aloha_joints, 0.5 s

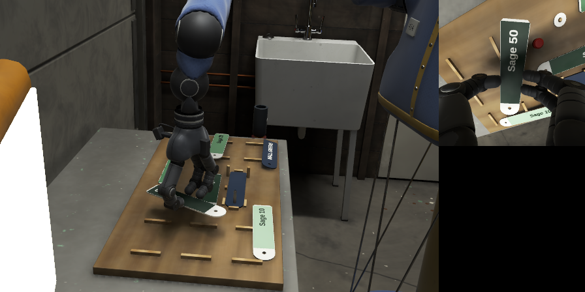R joints 98 -1 -109 82 -73 10 -55, 758 206 73, 1 -1 -100, -67 -75 0, 36, tips 0 -31 159, 15 28 160, -15 28 160. Torso joints 662. Base. Camera 864 1174 606, -16 -91 -38, -99 16 4
[1.710, -0.023, -1.898, 1.426, -1.267, 0.174, -0.959, 0.23, 0.000, -0.031, 0.159, 0.015, 0.028, 0.160, -0.015, 0.028, 0.160, 0.662, 0.000, 0.000, 0.000]

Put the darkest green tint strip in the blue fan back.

[1.745, 0.207, -1.922, 1.768, -1.241, 0.101, -0.077, 0.14, 0.000, -0.024, 0.156, 0.015, 0.022, 0.158, -0.015, 0.022, 0.158, 0.661, 0.000, 0.000, 0.000]
